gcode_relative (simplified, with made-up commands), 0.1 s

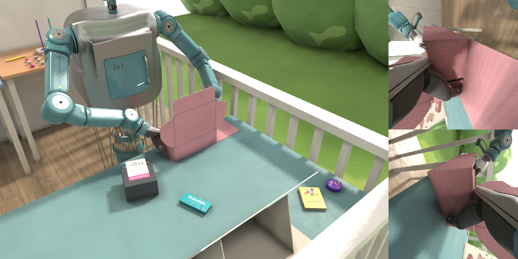R 433 5 784, 63 3 -77, -3 100 2, 7, tips 14 41 123, 20 63 124, 4 63 124. L 430 239 778, 70 -2 -71, 3 100 0, 0, tips 15 -36 124, 21 -49 125, 4 -51 124. Base. Camera 1408 -537 1628, -69 48 -55, 58 81 -2

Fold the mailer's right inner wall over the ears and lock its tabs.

T1 G91 G1 X-0.4 Y0.7 Z3.3 A0.0 B0.0 C0.0 S0.0
T1 M100 (thumb) 0.0 1.7 -0.7
T1 M100 (index) 0.0 -0.8 -1.1
